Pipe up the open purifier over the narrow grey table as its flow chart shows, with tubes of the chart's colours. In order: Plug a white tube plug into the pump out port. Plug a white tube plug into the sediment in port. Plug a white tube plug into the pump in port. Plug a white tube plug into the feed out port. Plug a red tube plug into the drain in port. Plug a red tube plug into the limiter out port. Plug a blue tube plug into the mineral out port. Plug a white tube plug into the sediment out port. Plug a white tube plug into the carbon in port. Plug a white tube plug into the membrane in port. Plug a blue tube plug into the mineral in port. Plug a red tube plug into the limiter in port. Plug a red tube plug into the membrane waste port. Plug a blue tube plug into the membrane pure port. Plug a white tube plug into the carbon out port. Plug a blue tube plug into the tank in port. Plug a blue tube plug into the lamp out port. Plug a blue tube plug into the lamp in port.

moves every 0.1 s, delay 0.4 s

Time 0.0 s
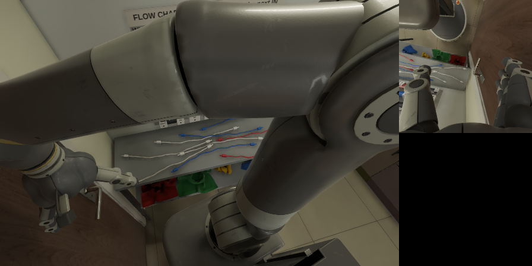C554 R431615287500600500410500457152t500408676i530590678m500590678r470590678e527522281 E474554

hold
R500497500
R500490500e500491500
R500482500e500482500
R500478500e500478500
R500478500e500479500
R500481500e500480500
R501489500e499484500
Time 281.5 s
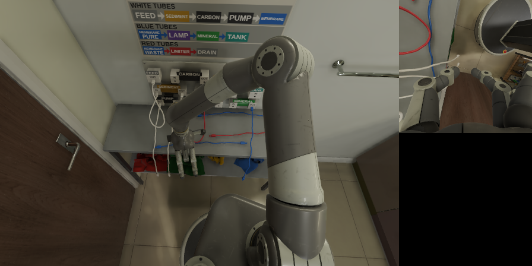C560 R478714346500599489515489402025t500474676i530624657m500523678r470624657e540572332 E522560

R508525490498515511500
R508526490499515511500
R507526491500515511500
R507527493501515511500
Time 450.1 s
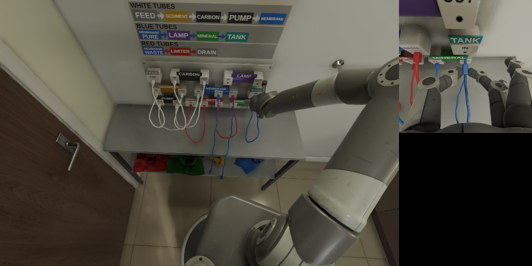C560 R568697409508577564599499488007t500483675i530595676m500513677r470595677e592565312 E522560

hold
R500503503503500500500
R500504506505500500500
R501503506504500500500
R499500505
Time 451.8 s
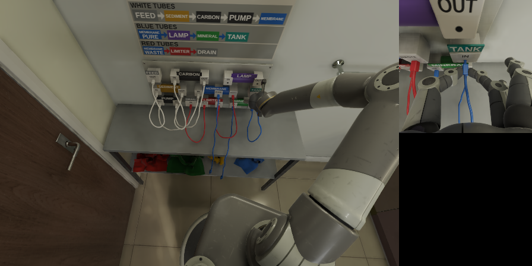C560 R569698414508573568599500488007t500483675i530595676m500514677r470595677e595571314 E522560

R500499502519499498500
R500498503
R500497506
R499497508
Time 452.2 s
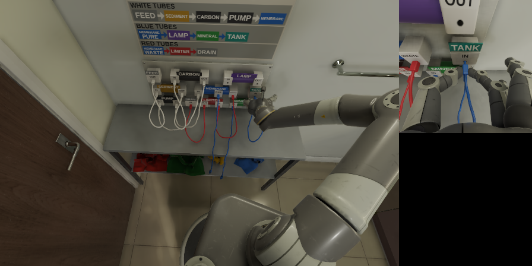C560 R569699414510555583599499488007t500483675i530595676m500514677r470595677e609588310 E522560

R500498509
R500500508
R500500508
R500501509
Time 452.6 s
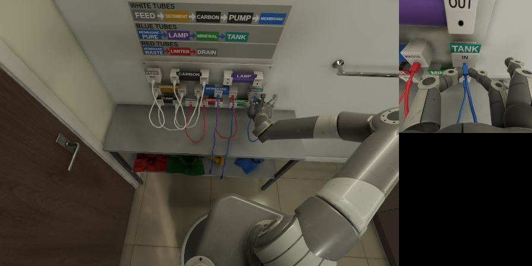C560 R569699414510542590599500489007t500484674i530595676m500514677r470595677e615599308 E522560

R500501510
R500498510
R500496510
R500496507
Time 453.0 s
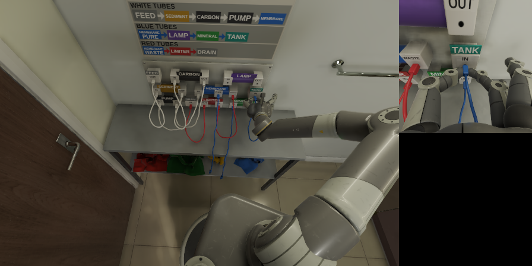C560 R569699416510541591599500489007t500484674i530595676m500514677r470595677e614600309 E522560

R500495507
R500496507501500500500
R501497507
R501498503
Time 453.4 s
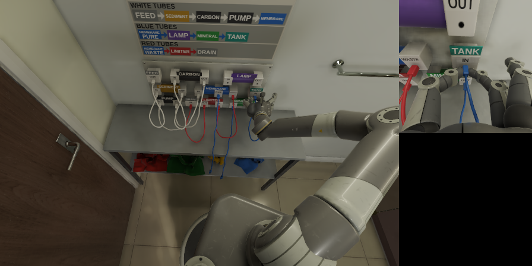C560 R569699417510541591599500489007t500484674i530595676m500514677r470595677e614600309 E522560

R500499500
R500499499
hold
R501499500
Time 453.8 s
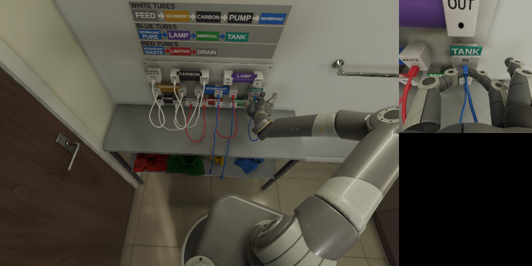C560 R569699417510541590599500489007t500484674i530595676m500514677r470595677e614600309 E522560

hold
hold
R500499497
R500499495
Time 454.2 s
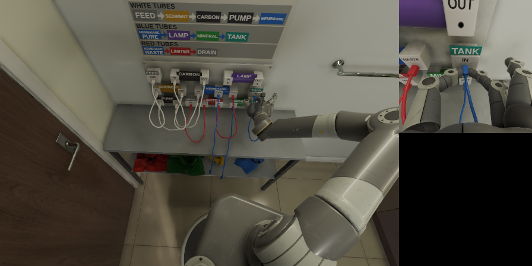C560 R569699416510541591599500489007t500484674i530595676m500514677r470595677e614600308 E522560

hold
hold
Rt500517493m500474488
R499499496t500506498m500491497
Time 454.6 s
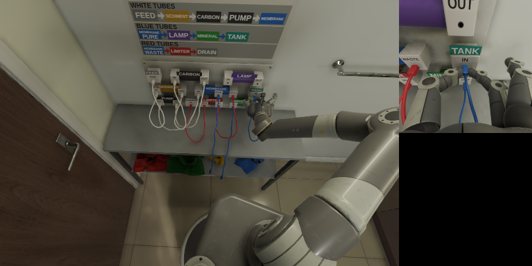C560 R569699416510541591599500489007t500483675i530595676m500514677r470595677e615600308 E522560

Rt500499500m500501500
Rt500498500m500502500
Rt500497499m500503499
hold
hold
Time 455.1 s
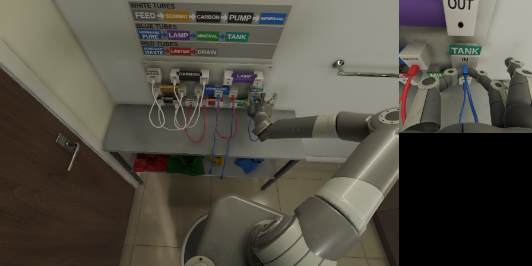C560 R569699416510541591599500489009t500482675i530595676m500514678r470595677e615600308 E522560

Ri500505497m500502500r500505497
Rt500499501i500516491r500517491
Rt500499501i500517491m500502500r500523486
Rt500498501i500516490r500521486
Ri500514490m500501501
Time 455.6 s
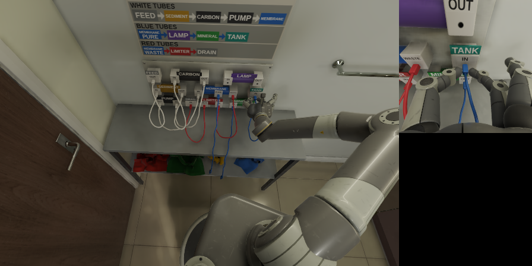C560 R569698415510540591599500489015t500480675i530595676m500518677r470595677e615600308 E522560

Ri500512491r500508493
R500499499i500509493r500505496
R500496494499500500500r500504497
R499491488498500500500
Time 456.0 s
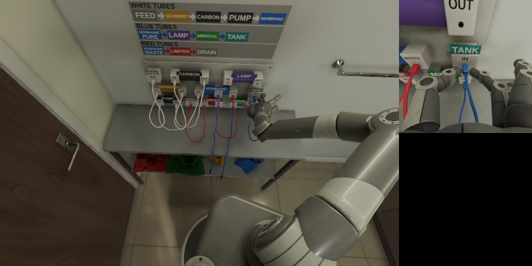C560 R569699415510541591599500489018t500478675i530612667m500519677r470615665e615600308 E522560

R499483480497500500500i500502498
R498477474495500501500
R498474468491503501500r500501499
R496475465488505501500
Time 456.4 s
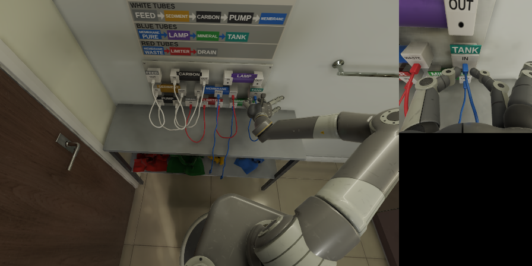C560 R569698414510541591599500489019t500478675i530623658m500520678r470624657e615599307 E522560

R494482468486508501500
R493490475487510501500r500502498
R495497486491507501500e472470507
R498500496496503500500e471475509
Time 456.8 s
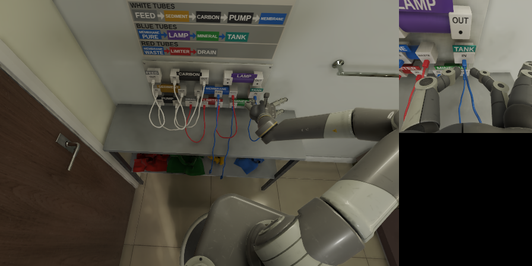C560 R568689403511549587599500487019t500478675i530623659m500520678r470623658e615584302 E522560

Re471478510
Re472480508
Re472482507
Re472484507
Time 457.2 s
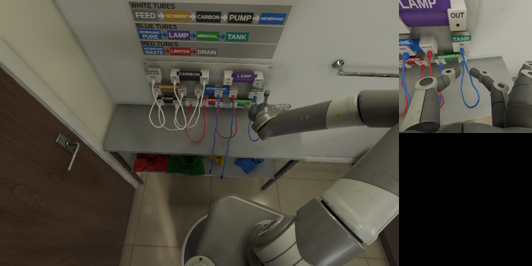C560 R566684392519562576597499477019t500478675i530623659m500520678r470623659e605566301 E522560

Re473485507
Re474487506
Re474488506
Re473489506
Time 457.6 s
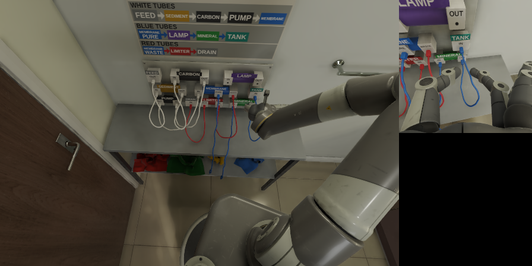C560 R566684391520563575597498476019t500478675i530623659m500520678r470623659e592557305 E522560

Re474491505
Re475492504
Re475493504
Re475493504
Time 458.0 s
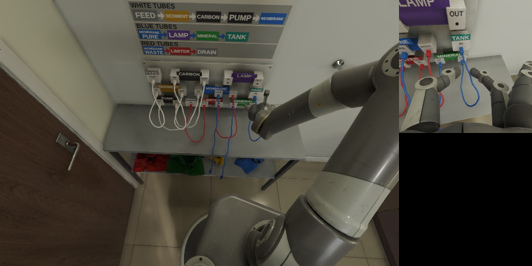C560 R566684391520563575597498476019t500478675i530623659m500520678r470623659e581552307 E522560

Re476495504
Re476495504
Re476496504
Re477497503
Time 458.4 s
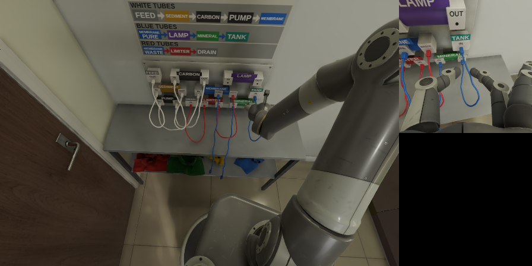C560 R566684391520563575597498476019t500478675i530623659m500520678r470623659e570548309 E522560

Re477498503
Re476498503
Re477499503
Re477500502
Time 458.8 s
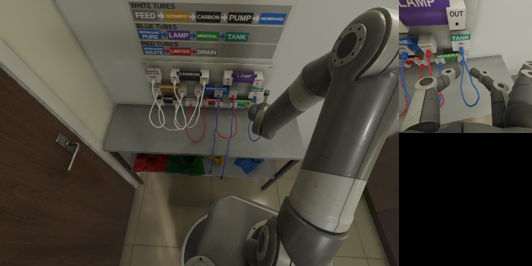C560 R566684391520563575597498476019t500478675i530623659m500520678r470623659e560546311 E522560

Re477501502
Re477501502
Re477502502
Re477503502
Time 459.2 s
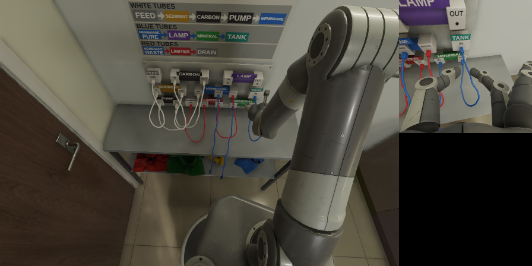C560 R566684391520563575597498476019t500478675i530623659m500520678r470623659e550546312 E522560

Re477503502
R499500499t500497501m500503500e477503501
R498498492495504501500e477496492
R496496482490509502500t500497500e478486481
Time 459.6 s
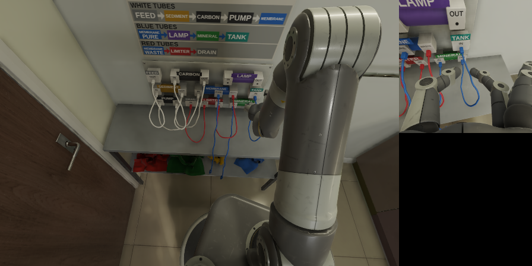C560 R566684391520563575597498476019t500478675i530623659m500520678r470623659e540546313 E522560

R494495477487512502500t500498500
R494496476486513503500
R494497477486513504500
R494497477486513505500
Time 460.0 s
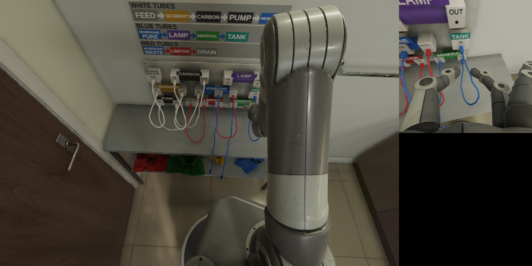C560 R566684390521566572596498474022t500476676i530623659m500522678r470623659e530546312 E522560

R493498477487513505500
R492499477488514505500
R492501478489514506500
R493502479489514506500e478506495
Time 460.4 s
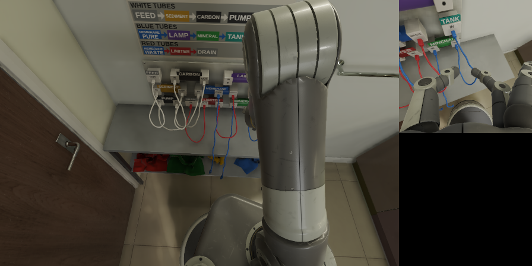C560 R564683379529579554590496457025t500474676i530623659m500523678r470623659e521540303 E522560

R494504478490515506500
R493505478491515506500
R492507479491515507500
R492508479492516507500
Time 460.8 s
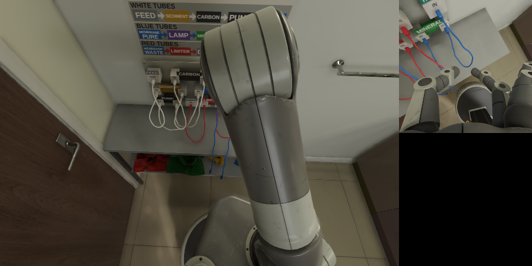C560 R560682369530590533580495440025t500474676i530623659m500523678r470623659e508541297 E522560

R492510480493516507500
R492510480494516507500
R492511480495517507500
R492513480496517506500
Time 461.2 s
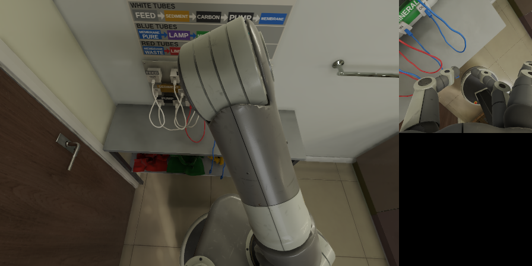C560 R557684360527595516567493426025t500474676i530623659m500523678r470623659e503543297 E522560

R491514481496516506500
R490514481496516506500
R491515481497517506500
R491516481498518506500
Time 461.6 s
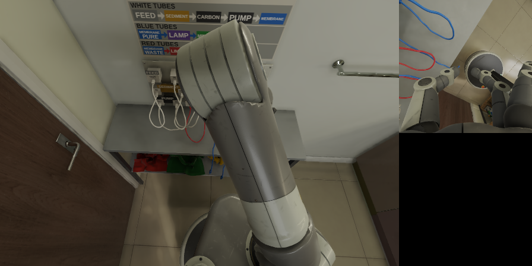C560 R553689349518598499544491410025t500474676i530623659m500523678r470623659e502545299 E522560

R491516482499517506500
R491516482499517506500
R491516481499517506500
R490516481499517506500
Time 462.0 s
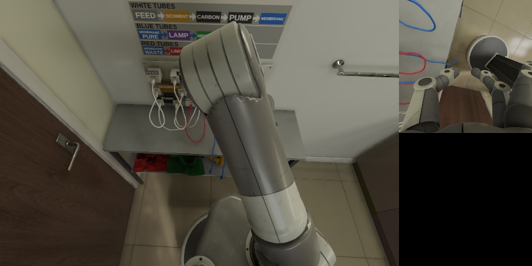C560 R548696341508599491520489403025t500474676i530623659m500523678r470623659e503548303 E522560

R490516481500517506500
R490516481500518506500
R491516481501518506500
R491516481501517506500
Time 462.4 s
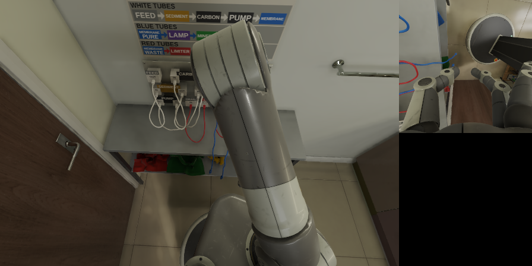C560 R544703332496599488494488401025t500474676i530623659m500523678r470623659e507550308 E522560

R491517481501517506500
R491518481502517506500
R492520482503517507500
R493522483503517507500
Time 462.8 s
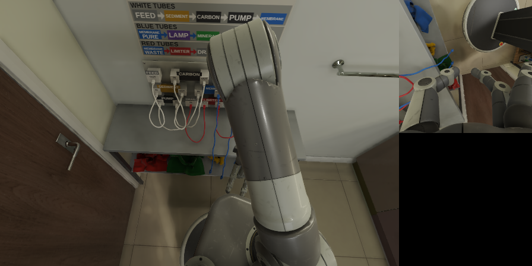C560 R540710325486599491471487405025t500474676i530623659m500523678r470623659e513552313 E522560

R495524486503516507500
R496526487504516507500
R498529489505516507500e513554529
R500532490506516507500
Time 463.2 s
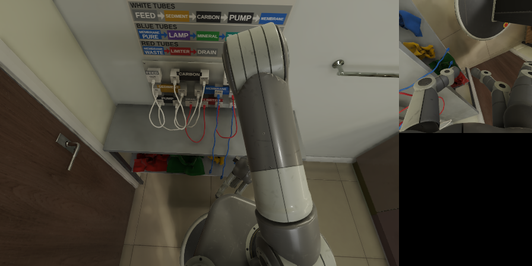C560 R535719316474597500446485417025t500474676i530623659m500523678r470623659e519559321 E522560

R503537494507515508500
R506541498508514508500
R510544503509512508500
R512548508509509508500
